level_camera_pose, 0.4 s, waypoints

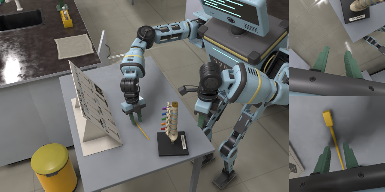R -63 1032 939, 12 97 -21, 85 0 52, 28. L 198 756 689, -1 100 0, 43 0 90, 35. Base. Camera 1057, -2 67 74, 100 2 0
R484758485512597479585500552028 L550689422499600500543500590035 B500500500

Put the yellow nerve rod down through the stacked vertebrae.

R474749501532579448585500552028
